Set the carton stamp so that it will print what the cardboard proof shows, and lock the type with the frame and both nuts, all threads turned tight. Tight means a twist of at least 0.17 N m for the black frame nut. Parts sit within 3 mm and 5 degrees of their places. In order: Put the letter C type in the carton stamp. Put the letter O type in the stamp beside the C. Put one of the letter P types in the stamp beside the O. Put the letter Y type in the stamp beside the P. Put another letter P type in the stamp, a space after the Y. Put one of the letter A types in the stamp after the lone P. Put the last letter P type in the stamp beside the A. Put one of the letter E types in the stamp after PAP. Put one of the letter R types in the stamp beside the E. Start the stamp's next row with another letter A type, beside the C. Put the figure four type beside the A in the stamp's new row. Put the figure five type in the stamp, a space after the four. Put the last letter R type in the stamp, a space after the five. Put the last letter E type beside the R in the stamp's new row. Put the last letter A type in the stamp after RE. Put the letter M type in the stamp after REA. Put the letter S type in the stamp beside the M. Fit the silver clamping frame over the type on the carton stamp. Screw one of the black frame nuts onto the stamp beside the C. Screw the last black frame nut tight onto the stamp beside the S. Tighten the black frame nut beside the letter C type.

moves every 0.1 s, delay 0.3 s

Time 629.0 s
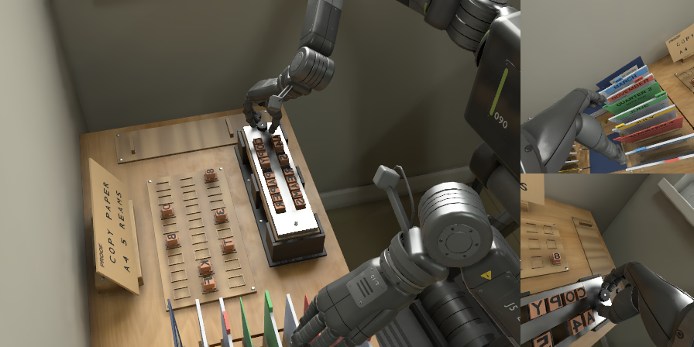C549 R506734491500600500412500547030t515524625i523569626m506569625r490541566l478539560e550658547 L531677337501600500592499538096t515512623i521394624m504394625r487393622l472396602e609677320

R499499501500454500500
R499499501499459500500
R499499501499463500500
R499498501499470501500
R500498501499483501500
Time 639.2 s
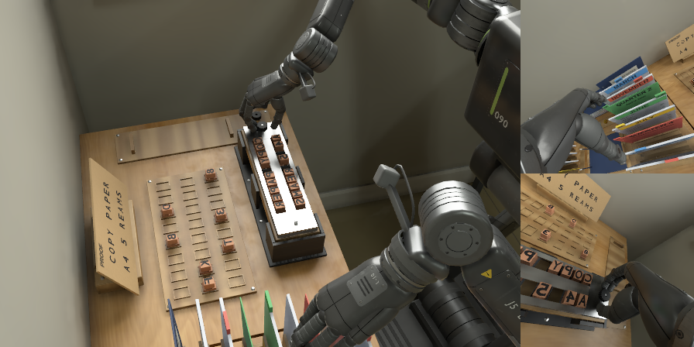C549 R506734491501600501400501491030t515524625i524569626m507569626r490540566l478539560e566663561 L531676337501600500592499538096t515512623i521394624m504394625r487393622l472396602e609677320

R499498500500476501500
R500498500
R501498500500498500500
hold
R501499500
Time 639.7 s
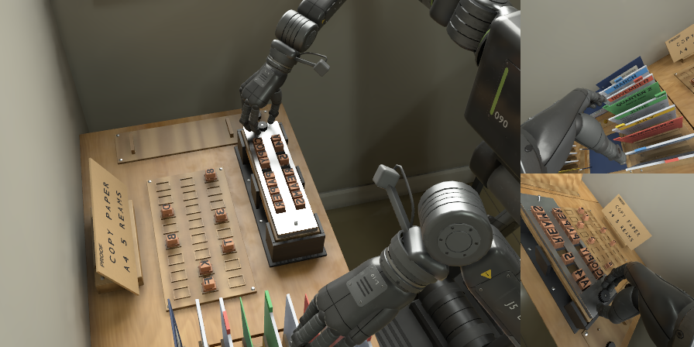C549 R506734491500600500425500434030t515524625i524570626m507569626r490540566l478539560e573665565 L531676337501600500592499538096t515512623i521394624m504394625r487393622l472396602e609677320

hold
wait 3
R500500499
hold
hold
hold
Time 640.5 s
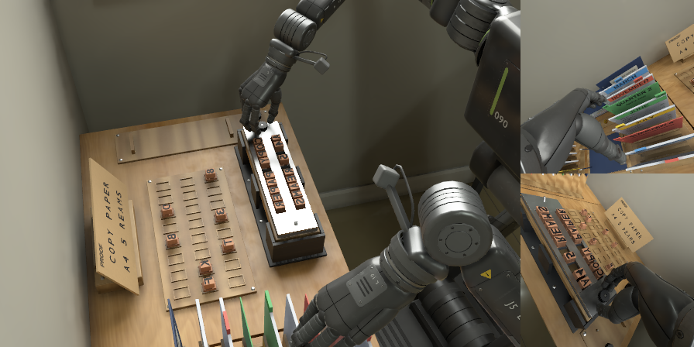C549 R506734492500600500426500433030t515524625i524570626m507569626r490540566l478539560e573665565 L531676337501600500592499538096t515512623i521394624m504394625r487393622l472396602e609677320

R501498500500500501500t500503500i500496500m500497500
R502497500t500506500i500493500m500494500
Rt500506500
R501498500t500505500i500493500m500494500
Rt500505499i500498499m500499499
Rt501514495i499491497m499492496r500500499l501500498
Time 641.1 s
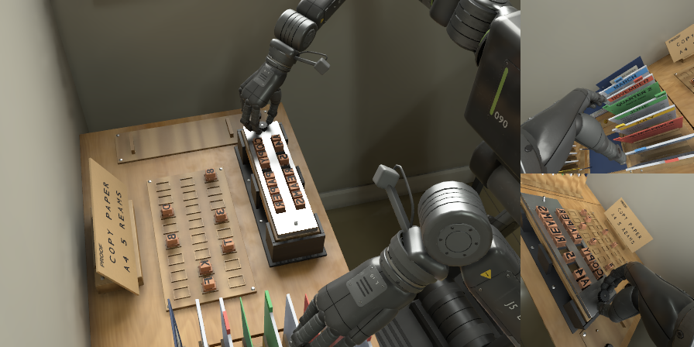C549 R506734491500600500426500433022t515528625i524565626m507565626r490540566l478539560e573665565 L531676337501600500592499538096t515512623i521394624m504394625r487393622l472396602e609677320

Rt503529488i497485494m499485493r500500497
R501499500500502500500t505538481i496479491m499480490l501500497
R501499500500514500500t505538481i496479491m499480490r500500497
R501499499500527500500i497478491r500500497l500500497
R502499499500535500500r500500497
R501498499500540500500t505536482i496480492m498481491r500500497l500500498
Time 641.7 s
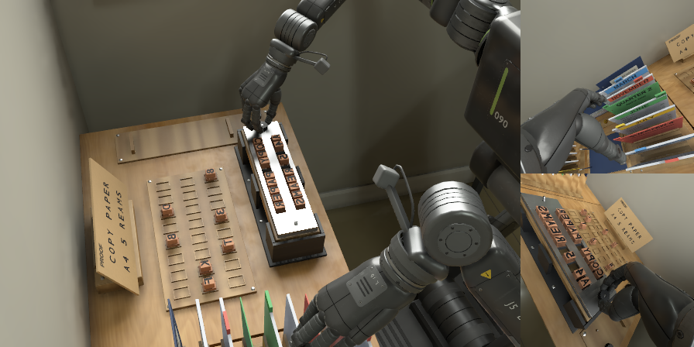C549 R506734492500600500426500433015t515532624i524562625m507563625r490540564l479539558e573665565 L531676337501600500592499538096t515512623i521394624m504394625r487393622l472396602e609677320

R501498499499545500500t505534484i493484493m498481491r500500497l501501498
R500498499500550500500t506530486i493485494m499483492l501501498
R500499499500555500500t506528488i495485494m501485493r500501498l500501498e455492469
R500499499500559500500t505527489m501486494r500501498l500500498
R500499499500561500500t504527489l500501498
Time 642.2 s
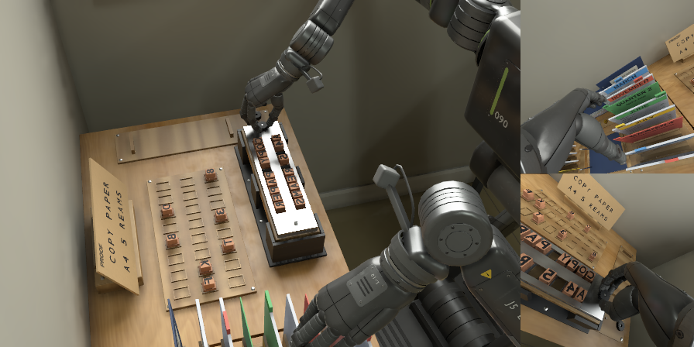C549 R506734491500600500401500486014t514533624i526560625m504562625r490540559l479540554e568664562 L531676337501600500592499538096t515512623i521394624m504394625r487393622l472396602e609677320

R500499499500562500500t502527489m500487494r499501499e457497455
R500499500500562500500i497485494l500501499
R500498500500562499500e471501460
R501499500500561499500r500502499e477494465
R501499500500561499500e482489469
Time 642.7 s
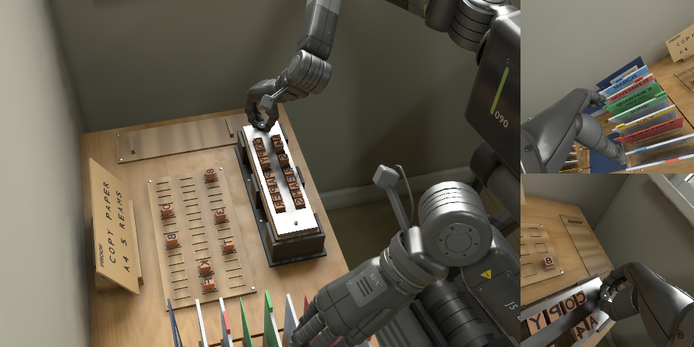C549 R506734491499600499433500574015t516532624i524561625m505562625r490541557l479541551e546662544 L531677337501600500592499538096t515512623i521394624m504394625r487393622l472396602e609677320

R501498500500562499500t503528488i496484494m501486494e487490475
R501498500499562500500
R501499500499562500500
R501499500499561500500
R501499500499561500500
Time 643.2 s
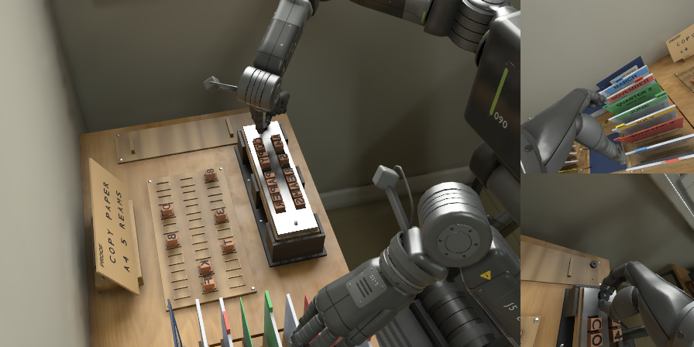C549 R505734491500600500531500595015t515532624i525561625m505562625r490543556l478542551e536659528 L531676337500600500592499538096t515512623i521394624m504394625r487393622l472396602e609677320

R501499500500560500500e507506514
R501499500500561500500
R501499500500561500500
R501499500499560501500t502527489i497484494m499487494
R501499501499560501500
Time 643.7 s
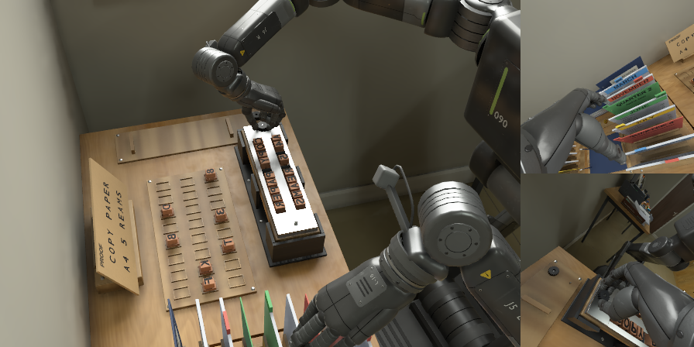C549 R505734491500600500598500519015t516532624i524561625m506562625r490543556l478542551e537663529 L531676337501600500592499538096t515512623i521394624m504394625r487393622l472396602e609677320

R502499501499560500500
R502499500500561500500
R501499500500561500500
R501498500499554500500
R501498500499533501500
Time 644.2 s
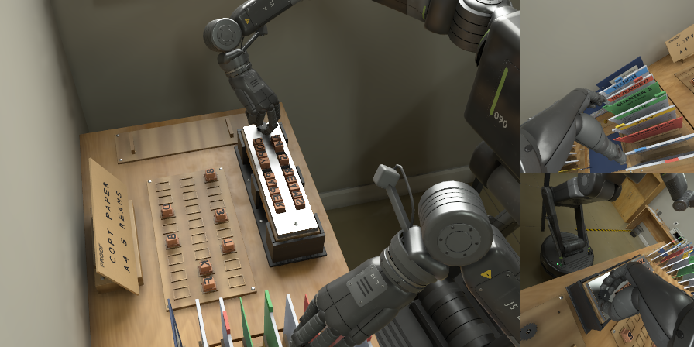C549 R505734492499600500566500425015t515532624i524561625m505562625r490543556l478542551e549665546 L531676337501600500592499538096t515512623i521394624m504394625r487393622l472396602e609677320

hold
R501499499500502500500t502528488m500485493
R501498499500500500500
hold
Rt502525490i497485494m500487494
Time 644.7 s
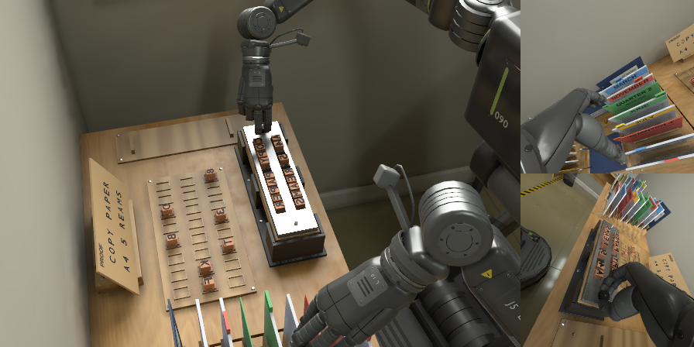C549 R505734492499600500501500400015t515532624i524561625m505562625r490543556l478542551e562665559 L531676337501600500592499538096t515512623i521394624m504394625r487393622l472396602e609677320

Rt501512497i498493498m500494498
Rt500499500i500501500m501500500
Rm500501500
Rt500499500i500502500m500502500
R501499500t500499500i500502500m500502500
Rt500497500i500504500m500504500
Rt500494500i499506500m500505500r500498504l500499504
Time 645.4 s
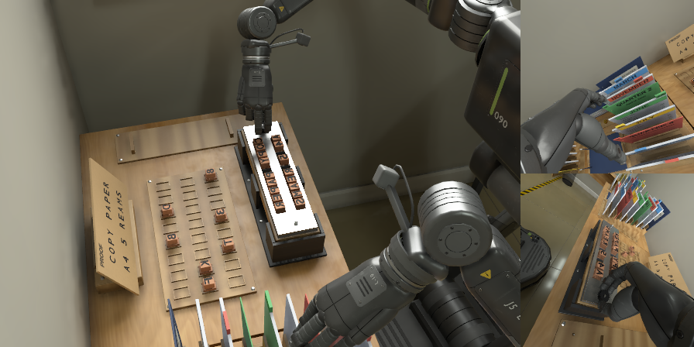C549 R505734492500600500501500400019t515530624i525563626m505564626r490543556l478542551e563665559 L531676337501600500592499538096t515512623i521394624m504394625r487393622l472396602e609677320

R501499499t500495500m501503500r500499504l500499503
Ri499502500r500498507l501498506
Rl500499503
Rr500500504l500500503
R501499500500499500500r500500502l500500502
R501499500500484500500r500500502
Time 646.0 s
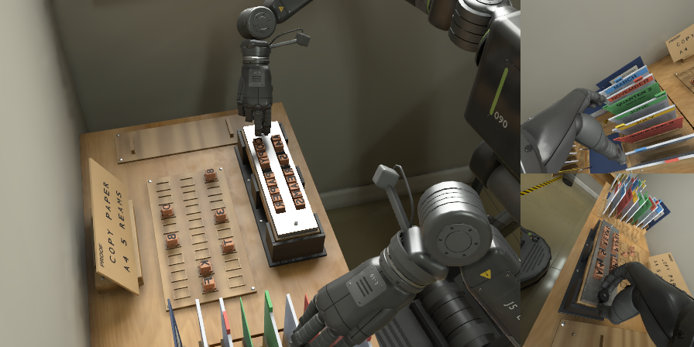C549 R505734492500600500501500400030t515524624i524570626m506569626r490541560l478540555e562665559 L531676337501600500592499538096t515512623i521394624m504394625r487393622l472396602e609677320

R501499500501463500500e472498479
R500499499501448500500r500500501l501500501
R500498498500443500500r500500501
R501499498500442500500
R501499499501441500500
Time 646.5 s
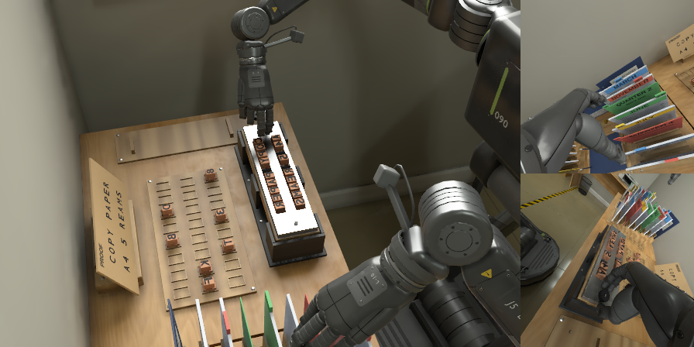C549 R505734492500600500523500403030t515524624i524569626m506569626r490540565l478540558e558665555 L531676337500600500592500538096t515512623i521394624m504394625r487393622l472396602e609677320

R502498500501442500500m500501500e471497462
R502498500501443500500
R501498499501443501500
R501499499501442501500
R501499499501442500500
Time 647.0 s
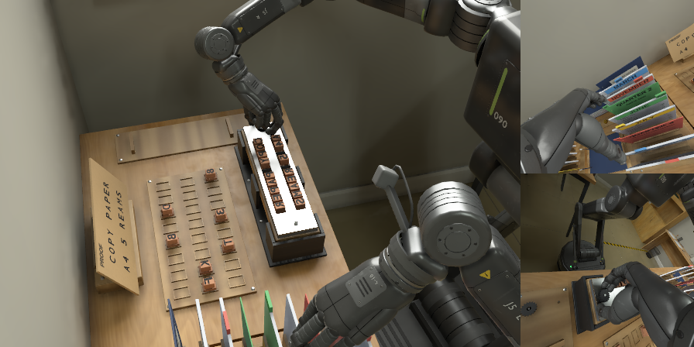C549 R505734491500600499594500466030t515524624i524569626m506569626r490540566l479540559e541665537 L531677337501600500592499538096t515512623i521394624m504394625r487393622l472396602e609677320

R501499499501442500500e493484485
R501499499501443500500
R501498500501443500500e500484498
R502499500500442500500
R502499500500442500500
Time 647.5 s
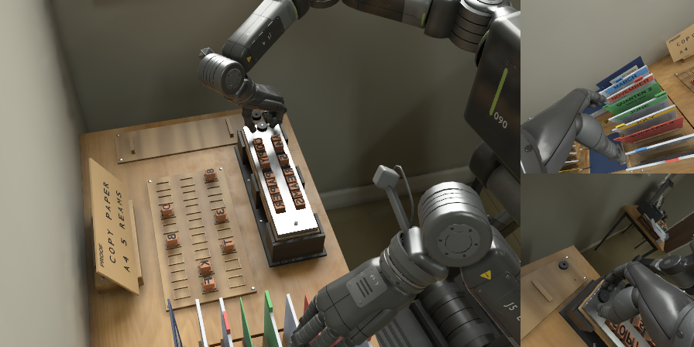C549 R505734491500600499580501560031t515524624i524569626m506569626r490540566l479540559e535662527 L531677337501600500592499538096t515512623i521394624m504394625r487393622l472396602e609677320

R502500500500442500500
R502499500501444500500
R501498500500444501500
R501499500500442501500
R501499500500443500500e534510543
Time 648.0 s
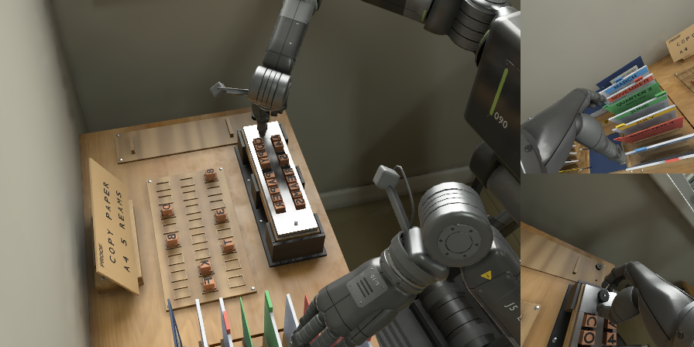C549 R505734491500600500492500600031t515524624i524569626m506569626r490540566l479540559e538656531 L531676337501600500592499538096t515512623i521394624m504394625r487393622l472396602e609677320

R502499501500444500500
R501499502500459501500
R501498501500480502500
hold
R500499499500500500500
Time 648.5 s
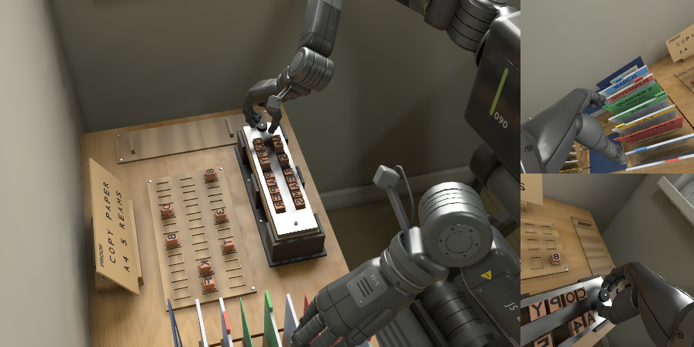C549 R506734491501600500413501549031t515524624i524569626m506569626r490540566l479540559e552659550 L531677337501600500592499538096t515512623i521394624m504394625r487393622l472396602e609677320

hold
hold
hold
hold
hold
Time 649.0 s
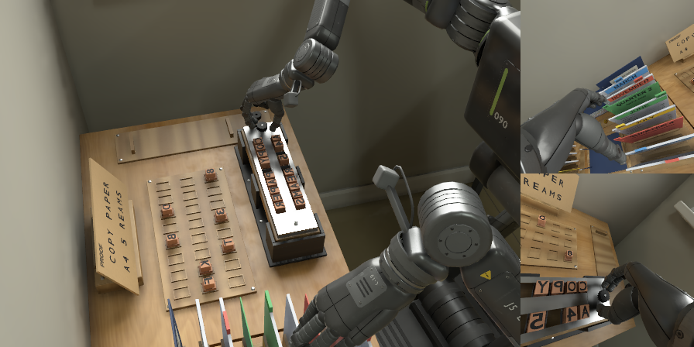C549 R506734491499600500406500533031t515524624i524569626m506569626r490540566l479540559e556660554 L531677337501600500592499538096t515512623i521394624m504394625r487393622l472396602e609677320

R501499501
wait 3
R501498499t500504500i500495500m500496500
R501498498t500509500i500494500m500494500
Rt500510500i500494500
Rt500504500i500494500m500494500
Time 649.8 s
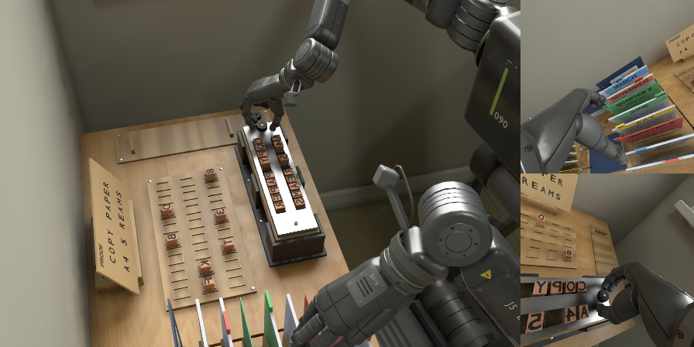C549 R506734492499600500406500533031t515524624i524569626m506569626r490540566l479540559e556660554 L531676337501600500592499538096t515512623i521394624m504394625r487393622l472396602e609677320

Rt500500499i500498500m500499500
Rt502515495i499492497m500492496r500500499l500500499
Rt504530488i498485494m499486493r500500497l500500497
R501498499500503500500t505539480i497480491m499481490
R501498499500521499500t505538481r500500497
R500498499500541500500t505538481i496480492m499481491r500500497l501501498
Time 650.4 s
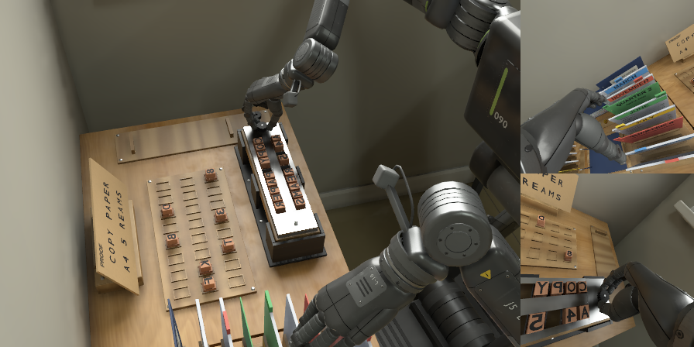C549 R506734491499600500406500533017t515531624i524562626m506563625r490540565l479540559e556660554 L531677337501600500592499538096t515512623i521394624m504394625r487393622l472396602e609677320

R500498499501553500500l501501498
R500498499501556500500t507537482m499481491r500500497l500501498
R500498500500556500500t507535483i496483493m500483492r500500497l500500498
R501498500500557500500t507532485i496484493m500484492l500500498
R501499500500556500500t507531487i496485494m499485493r500501497l500501498e483500472
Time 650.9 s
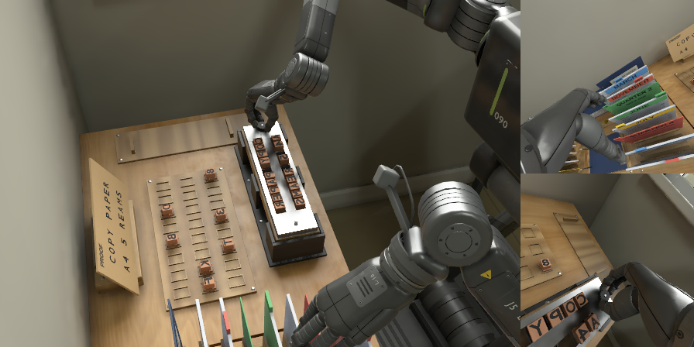C549 R505734491500600500437500578014t513533624i525561625m505562625r490540561l479541555e546659543 L531677337501600500592499538096t515512623i521394624m504394625r487393622l472396602e609677320

R501498500500556500500t506529487l500501498e487495476
R501498500500556500500t505529488m500486494e490493480
R501499500500556500500r499501499
R500498500500555500500e497503494
R500498500499555500500
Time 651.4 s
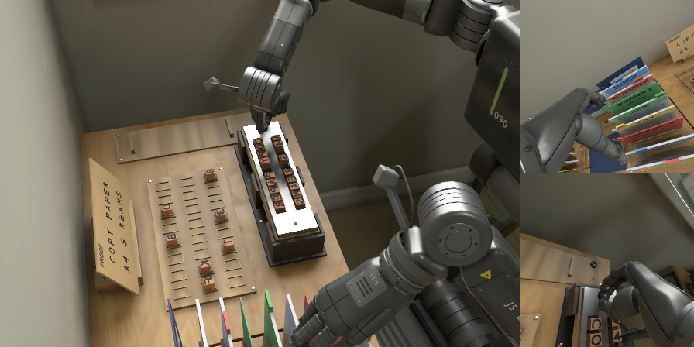C549 R505734491500600500529500596015t515532624i524562625m505562625r490541557l478542551e536660529 L531676337501600500592499538096t515512623i521394624m504394625r487393622l472396602e609677320

R500499500499555501500
R501499501500555500500
R501499501500555500500
R501498500500556500500e515502525
R502498500500556501500
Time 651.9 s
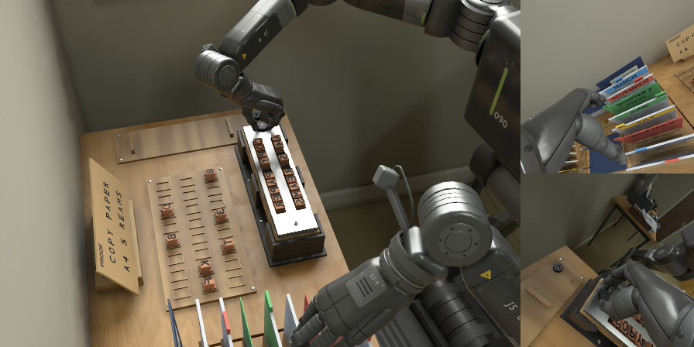C549 R505734491500600500595500531015t515532624i524562625m506562625r490542556l478542551e535661527 L531676337501600500592499538096t515512623i521394624m504394625r487393622l472396602e609677320

R502499500500556500500
R501499500499555500500
R501499500500555500500
R502499500500556501500
R502498500500552501500
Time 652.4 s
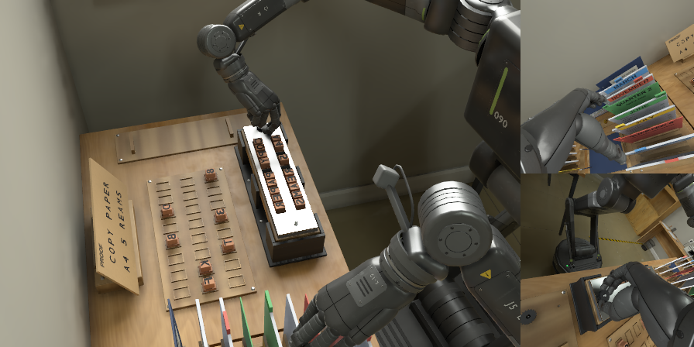C549 R505734491500600500580500440015t514532624i524562625m506562625r490542556l478542551e543663540 L531676337501600500592499538096t515512623i521394624m504394625r487393622l472396602e609677320

R501498500499535500500t506530487r500501499
hold
hold
hold
hold
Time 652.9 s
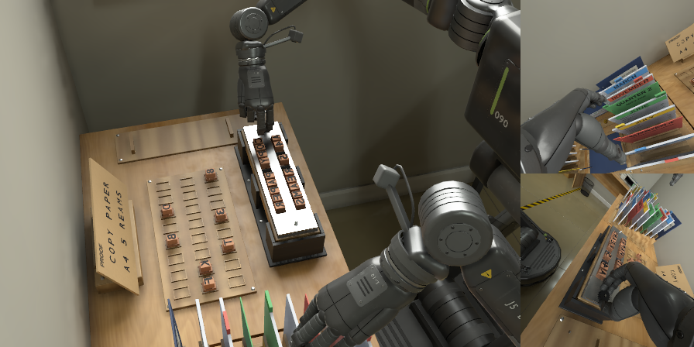C549 R505734492500600500514500401015t513532624i524561625m506563625r490542556l478542551e559664556 L531676337501600500592499538096t515512623i521394624m504394625r487393622l472396602e609677320

Rt506523492i497488496m500489495
Rt502508498i499496499m500496499
Rt500499500i500501500m500501500
Rt500499500i500501500
Rt500499500i500502500m500502500
R501499499t500498500i500502500m500502500
Rt501494500i500505500m500505500r500499501l500499501
Rt501493500i500507500m500505500r500497503
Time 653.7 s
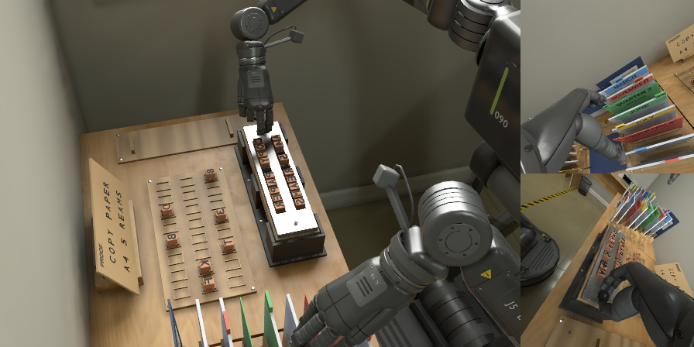C549 R505734492500600500514500401019t513530624i524564626m506564626r490543556l478542551e559664556 L531676337501600500592499538096t515512623i521394624m504394625r487393622l472396602e609677320

Rt502495500i499505500r500498506l501498505
Rt501498500r500499504l501499504
Rt501500500r500500503l501498504
Rm500502500r500501504l500499504
Rl500500504
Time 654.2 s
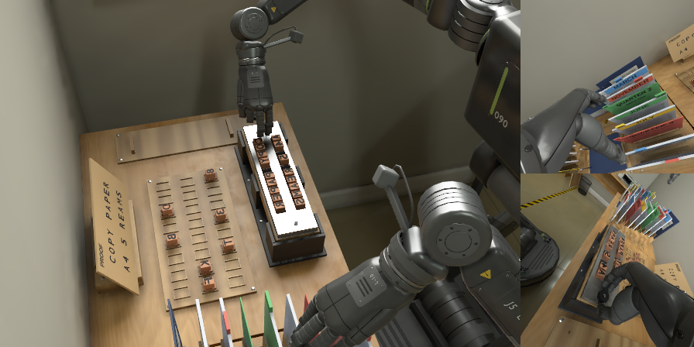C549 R505734491500600500514500401032t514523624i524571626m506569626r490540560l479540554e559664556 L531676337501600500592499538096t515512623i521394624m504394625r487393622l472396602e609677320

Rr500501503
R501498499500499500500r500500502
R501497499500490501500
R501495499501478501500
R502494500501464500500
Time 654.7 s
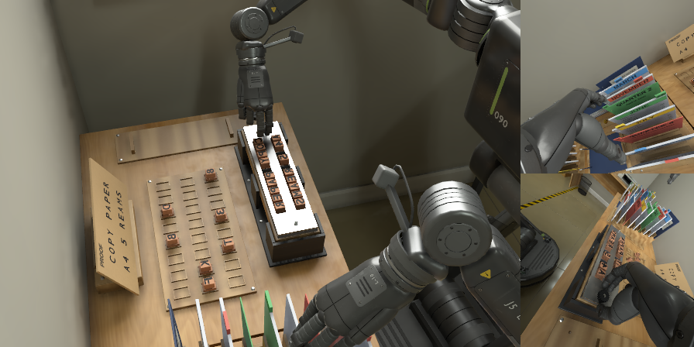C549 R505734492500600500514500401032t515523624i523571626m506570625r490541565l478539559e559664556 L531676337501600500592499538096t515512623i521394624m504394625r487393622l472396602e609677320

R501492500501454500500
R501491499500448500500m500499500e468494467
R501489500500446500500
R501488503501446500500
R501489507501446500500
